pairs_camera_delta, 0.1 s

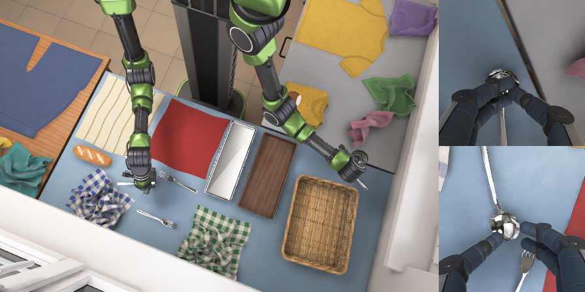R -296 149 1216, -1 18 98, 13 -97 18, 21, tips 0 -19 146, 12 19 147, -12 18 147. L 562 73 1253, 11 14 98, 78 -63 0, 0, tips 0 4 145, 12 -5 146, -12 -5 146. Base. Camera 1268, 1 -23 -97

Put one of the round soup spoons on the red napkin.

R: position x=-2 y=-4 z=+10 rotation rx=-2.4 ry=-0.4 rz=-1.5 grip=+9 thumb thumb_x=+0 thumb_y=-7 thumb_z=+0 index index_x=+0 index_y=+7 index_z=+0 middle middle_x=+0 middle_y=+7 middle_z=+0 | L: thumb thumb_x=+0 thumb_y=-2 thumb_z=-1 index index_x=+0 index_y=+2 index_z=-1 middle middle_x=+0 middle_y=+2 middle_z=-1 | base forward=+0 left=+0 turn_left=+0.0
